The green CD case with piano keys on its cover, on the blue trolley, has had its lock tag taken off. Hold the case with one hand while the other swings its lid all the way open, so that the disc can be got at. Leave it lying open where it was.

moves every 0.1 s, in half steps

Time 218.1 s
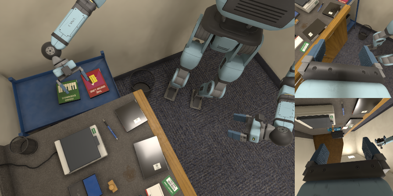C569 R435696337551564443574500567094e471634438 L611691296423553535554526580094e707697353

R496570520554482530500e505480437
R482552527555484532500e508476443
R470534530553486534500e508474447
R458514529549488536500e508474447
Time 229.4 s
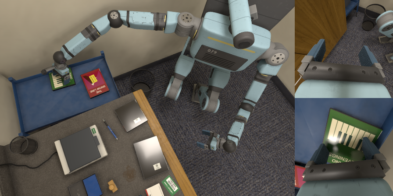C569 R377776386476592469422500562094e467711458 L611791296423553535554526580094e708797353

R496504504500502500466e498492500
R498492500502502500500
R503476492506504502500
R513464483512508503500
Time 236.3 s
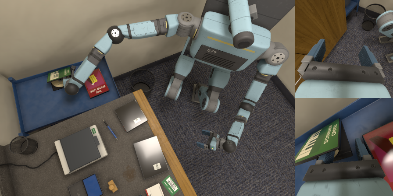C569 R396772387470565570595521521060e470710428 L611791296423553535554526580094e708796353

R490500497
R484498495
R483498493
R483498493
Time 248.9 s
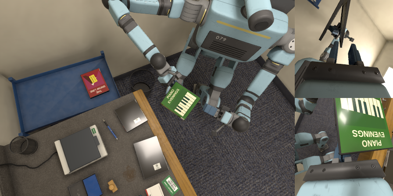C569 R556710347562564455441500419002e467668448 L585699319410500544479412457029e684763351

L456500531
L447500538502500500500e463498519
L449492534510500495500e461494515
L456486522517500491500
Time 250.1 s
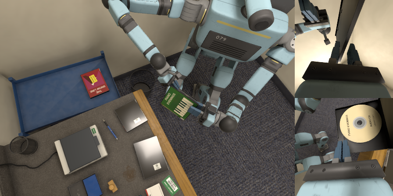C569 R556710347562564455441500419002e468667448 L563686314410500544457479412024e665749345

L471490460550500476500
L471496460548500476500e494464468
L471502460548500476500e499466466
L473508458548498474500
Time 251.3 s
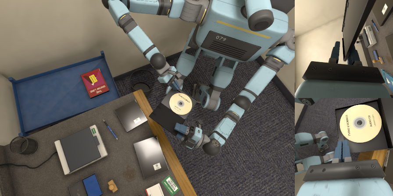C569 R556710347562564455441500419002e468667448 L545698290410500544479588457024e655733336

L487546483548500474500
L491546487548500474500
L493542490544500478500
L496538494539498481500
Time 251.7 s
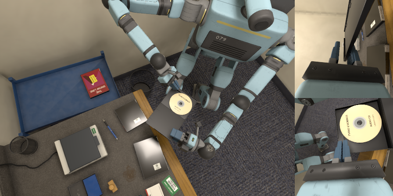C569 R556710347562564455441500419002e468667448 L544708288410500544496600492024e654732336

L498534498533498483500
L500530500527500486500
L500520500519500490500
L500514500513500493500
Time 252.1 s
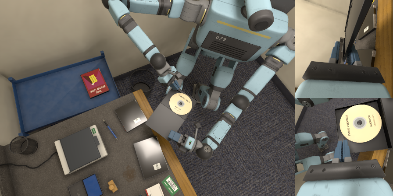C569 R556710347562564455441500419002e468667448 L543714288410500544505599510024e654734337

L500508500508500495500
hold
hold
R496500502 L508498493500500500540
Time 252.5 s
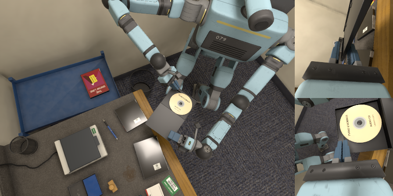C569 R555710347562564455441500419002e468667448 L543714287410500544507599513024e654734337

R490500507 L519498486500500500540
R481498512 L532500475500500502540
R471498514500502500500 L544500469500500500538
R454500504500512500500 L556498470498500496500
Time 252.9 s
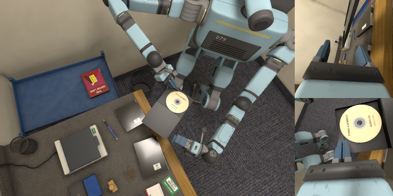C569 R550710350561564454440500420002e467669453 L552714282410501544507599513070e657734335

R435498487498524500500 L562494477496500494500e547512480
R413496469500538500500 L570488493493500489500e559520481
R398496456500548500500 L575480512493500483500e567526485
R390498450500554502500 L580478526490502477500e573526486
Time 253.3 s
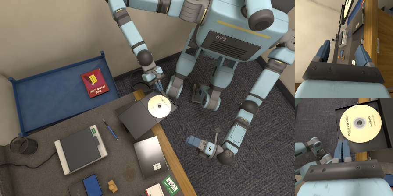C569 R530710342544564438418501443002e467670461 L568711282411513543517598507070e670739332

R386498447500556502500 L583474534486502473500
R386496447498556500500 L585474537486500473500
R386496447498556500500 L585472537488500473500
R384496449500556502500 L585472537488502473500
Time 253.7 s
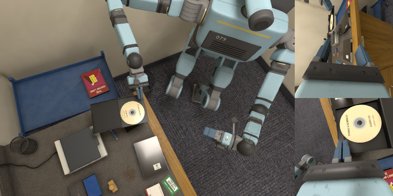C569 R504709330514564425402501482002e467670461 L587705290416535540538593498070e687742328

R384496449500558502500 L585472535488502473500
R386496449498558502500e499488462 L581474534488502473500
R384496451498556502500e501482456 L575474530488502477500
R384496453500556500500 L556480524491502483500
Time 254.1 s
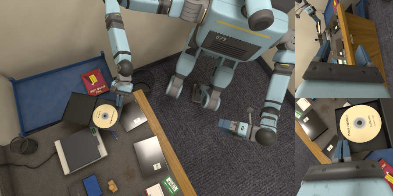C569 R479708319482564426403500525002e467668453 L604699297424554536554583489070e701739323

R386496455500558500500 L535488515495502488500
R389498463500558502500 L515494507
R396500476500556502500e506490447
R406504501500556502500e505492461 L500500500
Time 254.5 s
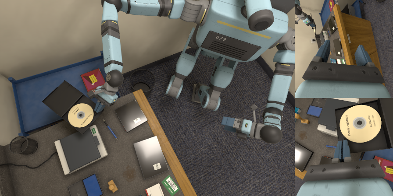C569 R455708313452565441422501563002e468666440 L607698298426557536557581488070e705738322

R416506523500556502500e504496474
R423506536500556502500e503500482
R427508544500556502500e503498482
R429512548500558502500
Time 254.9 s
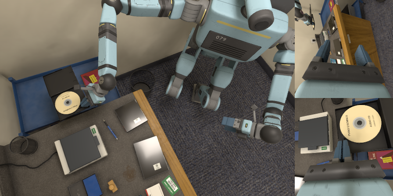C569 R437710321431564466456501590002e469665436 L607698298426557536557581488070e705738322

R429510548500556502500
R429510548502556500500
R432510549502556500500
R434510549502556500500
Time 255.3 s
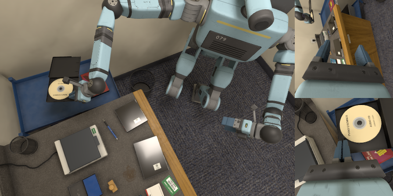C569 R421713332424565498497500600002e470667432 L607698298426557536557581488070e705738322

R433510547500556502500
R433510547500556502500e511500459
R435510547502556500500
R437508547502556500500
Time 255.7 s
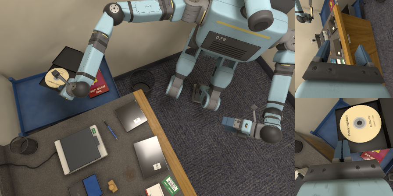C569 R406715343430565530540500592002e472668423 L607698298426557536557581488070e704738322

R437510547502556500500
R439510543500554500500
R447508538500548500500
R462506529502534502500
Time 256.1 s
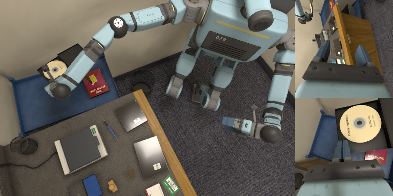C569 R393717352447565554572500570002e477673409 L607698298426557536557581488070e704738322

R477504518502522502500
R490502507502512500500
hold
hold
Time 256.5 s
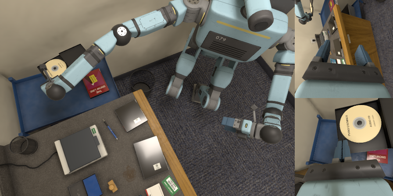C569 R391717354451564559577500564002e481677400 L607698298426557536557581488070e704738322

hold
hold
R500504500 L500506500
R500514500e498512502 L500514500e502512500
R500526500e498524502 L500526500e502524498
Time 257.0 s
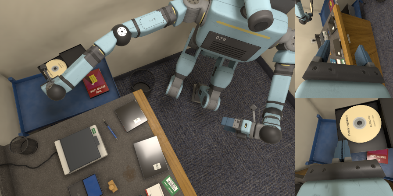C569 R391719354451564559576500564002e481678401 L607700299426557536557581488070e705739322

R500536500e500536502 L500536500e500536498
R500542498e500542500 L500542498e500542500
R500550500e500548500 L500550500e500546504
R500548500e500544500 L500550500e502544504
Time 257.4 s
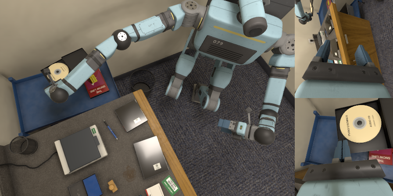C569 R391728354451564558576500564002e481687401 L607709298426557536557581488070e705748322

R500542500e500540500 L500542500e502540502
R500538500e500538500 L502540500e500538500
R500536500e500538500 L502538500e500538500
R500538500e500538500 L500538500e500538500
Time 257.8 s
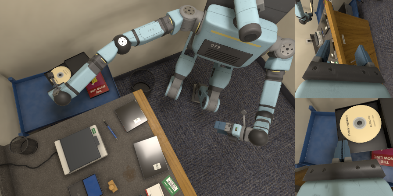C569 R391738354451564559576500564002e481696400 L607719298426557536557581488070e705757323

R500538500e500536500 L500538500e498538498
R500538500e500540500 L500540500e498540498
R500540500e500542500 L500540500e500540500
R500540500e500538500 L500538500e500538500
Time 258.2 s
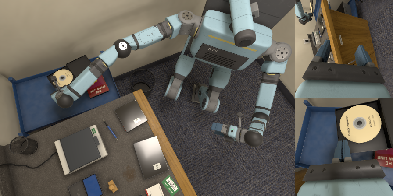C569 R391747354451564559576500564002e481705400 L607728298426557536557581488070e705766323

R500538500e500538500 L500540500e500538500
R500538500e500540500 L500540500e500540500
R500538500e500540500 L500540500e500540500
R500538500e500538500 L500538500e498538498
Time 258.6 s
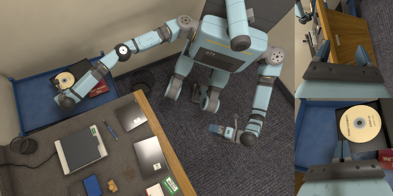C569 R391755354451564559576500564002e481714400 L607737298426557536557581488070e705775323

R500540500e500540500 L500540500e500540500
R500538500e500540500 L500538500e500540500
R500540500e500540500 L500540500e500540500
R500538500e500538500 L500538502e500538498
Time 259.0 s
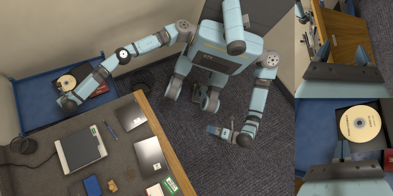C569 R391764354451564559576500564002e481723400 L607745298426557536557581488070e705784323

R500532500e498536502 L500532500e498536496
R502522500e498528502 L500522500e496528496
R500510500e500516502 L500512500e498516498
R500502500
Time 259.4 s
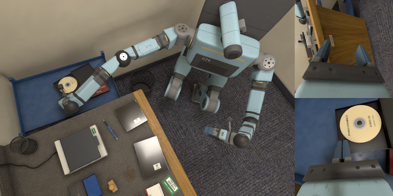C569 R391769354451564559576500564002e481729401 L607751298426557536557581488070e705790322

hold
hold
hold
hold
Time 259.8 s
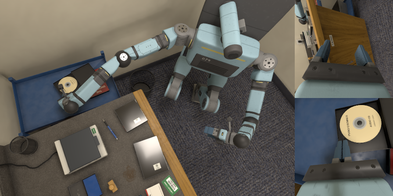C569 R391770354451564559577500564002e481729400 L607751298426557536557581488070e705790322

R500514500
R500528500
R500530500
R502524500
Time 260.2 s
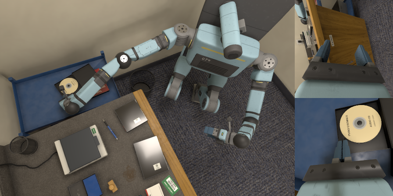C569 R391775354451564559577500564002e481732400 L607751298426557536557581488070e705790322

R502516500
R500512500
hold
hold
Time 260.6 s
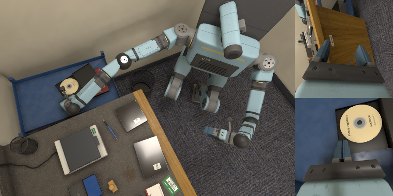C569 R391777354451564559577500564002e482733399 L607751298426557536557581488070e705790322

hold
R500500500500500500533
R498498500
R498496502
R498494502
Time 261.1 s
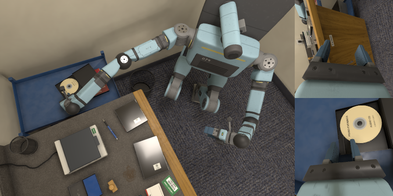C569 R391776354451564559577500564035e482733399 L607751298426557536557581488070e705790322

R498484502
R500476500
R500468502
R502460502500498500500
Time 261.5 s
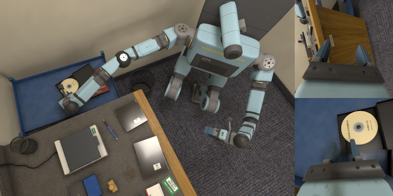C569 R391770354451564559576500565035e481730401 L607751298426557536557581488070e705790322

R517440507498492500500
R535420513498484498500
R550406522498476498500
R562404521498472498500
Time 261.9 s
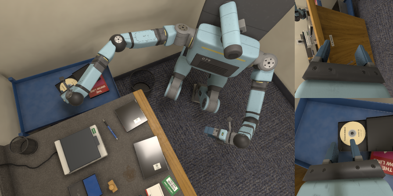C569 R400752358443565550566500575035e473718420 L607751298426557536557581488070e705790322

R566404523500470496500 L500500500
R562408523500470496500
R550426518498476498500
R535450513500484498500e497484542
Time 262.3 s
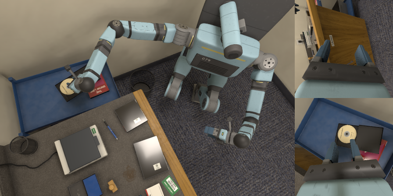C569 R412734362435567537550501587035e469712440 L607751298426557536557581488070e705790322

R518476505
hold
R500500500500500500500
hold
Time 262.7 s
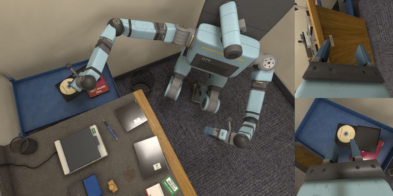C569 R413732363435567536548500588035e469710442 L607751298426557536557581488070e705790322

hold
hold
hold
hold
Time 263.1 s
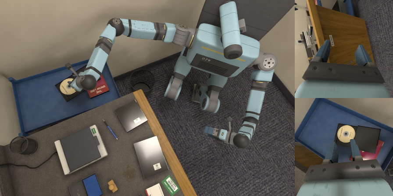C569 R413732363435567536548500588035e469710442 L607751298426557536557581488070e705790322

hold
hold
hold
